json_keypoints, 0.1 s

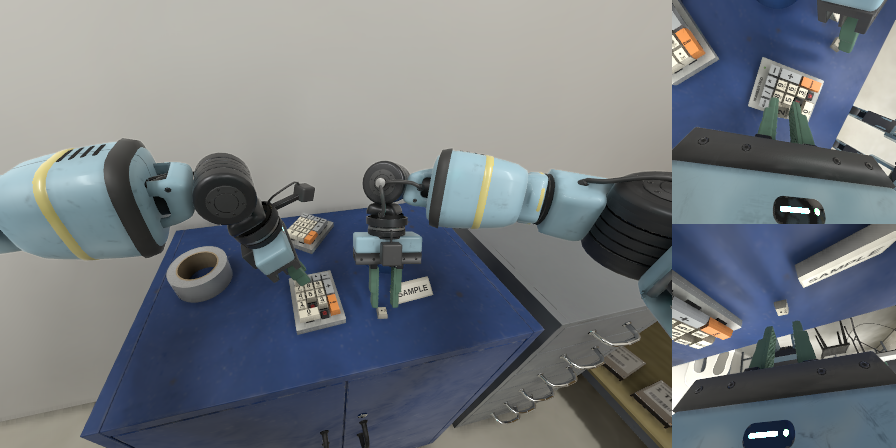R 455 -125 50, -48 5 -87, -7 -100 -2, 25. L 499 23 88, 10 -37 -93, -96 -28 0, 17. Base. Camera 195 -9 434, 78 -8 -62, -11 -99 0
{"right": {"points": [512.5, -130.8, 154.7, 456.2, -102.5, 50.1, 452.9, -147.4, 49.4]}, "left": {"points": [486.4, 66.8, 198.6, 481.0, 17.9, 87.6, 516.2, 28.0, 87.5]}, "base": [0.0, 0.0, 0.000]}

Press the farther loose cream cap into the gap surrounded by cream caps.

{"right": {"points": [513.4, -131.4, 147.2, 454.6, -104.4, 43.7, 451.5, -149.3, 43.5]}, "left": {"points": [467.2, 51.4, 178.1, 458.1, 0.6, 68.3, 492.6, 6.4, 68.4]}, "base": [0.1, 0.0, 0.000]}
